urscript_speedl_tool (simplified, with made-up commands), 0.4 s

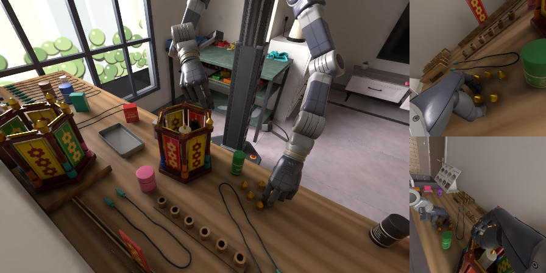R 24 294 498, 37 89 -25, -6 -25 -97, 0, tips 15 41 124, 24 50 125, 6 50 125, -10 41 60, -21 40 54. L 227 512 346, -1 100 1, 54 0 84, 37, tips 15 -21 124, 24 -73 125, 6 -73 125, -10 -40 66, -21 -39 59. Base. Camera 1307, 3 64 77, 100 -4 0

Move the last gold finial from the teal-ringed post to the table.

right: speedl(in_tool([-0.002, 0.002, -0.001, 0.00, 0.00, 0.00]), a=5)
right: rq_move(255)
right: set_thumb([0.000, 0.000, 0.000])
right: set_index([0.000, 0.000, 0.000])
right: set_middle([0.000, 0.000, 0.000])
right: set_ring([0.000, 0.000, 0.000])
right: set_little([0.000, 0.000, 0.000])
left: speedl(in_tool([0.000, -0.001, -0.143, 0.00, 0.00, 0.00]), a=5)
left: rq_move(155)
left: set_thumb([0.000, 0.000, 0.000])
left: set_index([0.000, 0.000, 0.000])
left: set_middle([0.000, 0.000, 0.000])
left: set_ring([0.000, 0.000, 0.000])
left: set_little([0.000, 0.000, 0.000])
set_base([0.000, 0.000, 0.000])
